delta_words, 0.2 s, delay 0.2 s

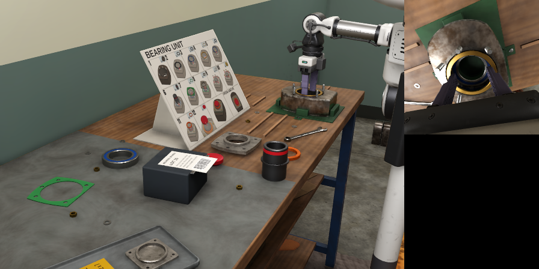R 367 437 1481, 0 100 0, 58 0 81, 59. Base. Camera 1360, 0 38 93, 100 0 0

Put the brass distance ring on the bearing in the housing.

R down 11 tipaway 0 open 6 B500500500
